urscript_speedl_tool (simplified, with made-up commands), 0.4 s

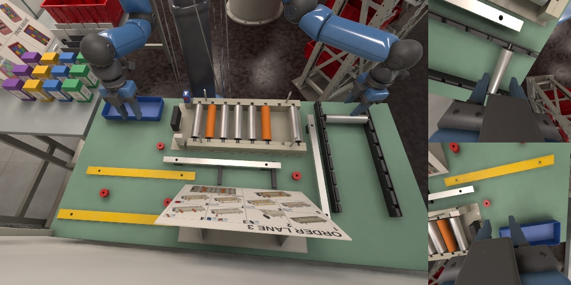R -317 544 378, -1 98 -20, -100 0 7, 40. L 467 615 427, -1 100 0, -8 0 100, 47. Base. Camera 730, -6 90 43, 100 6 0

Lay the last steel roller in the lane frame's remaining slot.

right: speedl(in_tool([0.000, 0.000, 0.000, 0.00, 0.00, 0.00]), a=5)
right: rq_move(147)
left: speedl(in_tool([-0.040, 0.006, 0.072, -0.02, 0.01, 0.29]), a=5)
left: rq_move(127)
set_base([0.000, 0.000, 0.000])
